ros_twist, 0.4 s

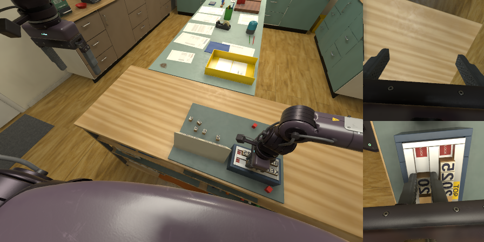R 348 -230 91, 0 -1 -100, 98 -18 1, 21. L 432 398 397, 0 0 -100, 0 100 0, 110. Base. Camera 125 14 658, 55 10 -83, 19 -98 0

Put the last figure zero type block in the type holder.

right_twist: {linear: {x: -0.003, y: -0.018, z: -0.002}, angular: {x: 0.00, y: 0.00, z: 0.00}}
right_gripper: {position: 0.036}
left_twist: {linear: {x: 0.000, y: 0.000, z: 0.000}, angular: {x: 0.00, y: 0.00, z: 0.00}}
left_gripper: {position: 0.110}
cmd_vel: {linear: {x: 0.000, y: 0.000}, angular: {z: 0.000}}
